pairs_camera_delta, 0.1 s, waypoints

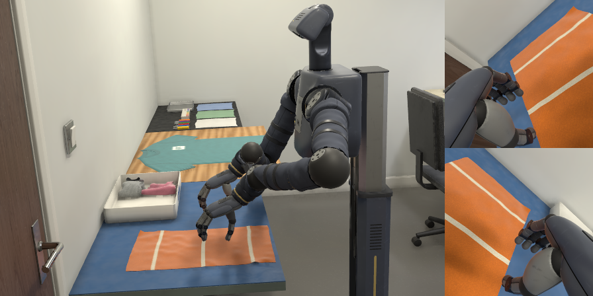R -23 201 1793, -9 96 26, -99 -6 -10, 52, tips 15 14 124, 21 81 125, 4 80 125, -13 81 121, -28 83 109. L -17 257 1585, -9 96 26, 100 10 0, 52, tips 15 -13 125, 21 -80 126, 4 -81 125, -12 -81 122, -27 -83 109. Base. Camera 748, -6 -96 -26

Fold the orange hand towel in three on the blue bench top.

R: rotation rx=+0.1 ry=+0.0 rz=+0.2 grip=+1 thumb thumb_x=+0 thumb_y=+0 thumb_z=+0 index index_x=+0 index_y=+0 index_z=+0 ring ring_x=+0 ring_y=+0 ring_z=+0 little little_x=+0 little_y=+0 little_z=+0 | L: rotation rx=+0.0 ry=-0.1 rz=-0.1 grip=+1 thumb thumb_x=+0 thumb_y=+1 thumb_z=+0 index index_x=+0 index_y=+0 index_z=+0 middle middle_x=+0 middle_y=+0 middle_z=+0 ring ring_x=+0 ring_y=+0 ring_z=+0 little little_x=+0 little_y=+0 little_z=+0 | base forward=+0 left=+0 turn_left=+0.0
